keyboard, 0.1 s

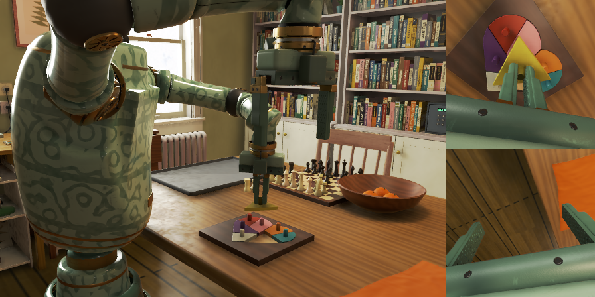R 105 92 567, 0 100 -1, 86 1 50, 110. L 100 326 958, -1 100 1, 98 1 -22, 10. Base. Camera 420, 0 20 98, 100 -1 0

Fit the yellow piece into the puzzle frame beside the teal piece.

L> f5 s19 e3 x10
